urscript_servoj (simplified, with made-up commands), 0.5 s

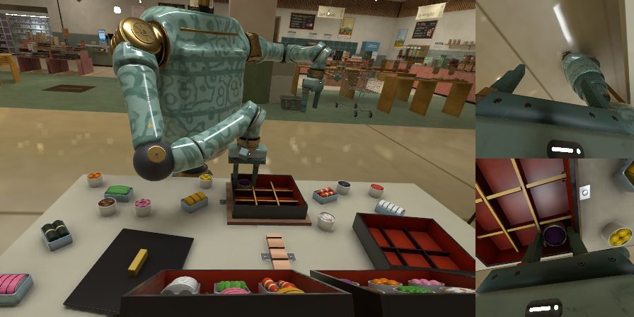R joints 43 23 -70 120 96 -136 1, 309 -61 43, 0 1 -100, -74 -67 0, 47. L joints 117 97 -110 135 127 -114 76, 291 399 209, -1 0 -100, 0 -100 0, 110. Torso joints 357. Base. Camera 707 -640 447, -54 73 -42, 78 62 7
right: servoj([0.7580, 0.3974, -1.2254, 2.0973, 1.6840, -2.3774, 0.0143])
right: rq_move(147)
left: servoj([2.0488, 1.7017, -1.9171, 2.3641, 2.2170, -1.9912, 1.3282])
left: rq_move(0)
set_torso([0.357])
set_base([0.000, 0.000, 0.0000])

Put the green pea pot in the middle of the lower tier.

right: servoj([1.0139, 0.2966, -1.4048, 1.8733, 2.1068, -2.4500, 0.1730])
left: servoj([2.0493, 1.7020, -1.9159, 2.3650, 2.2187, -1.9928, 1.3297])
set_base([0.000, 0.000, 0.0002])
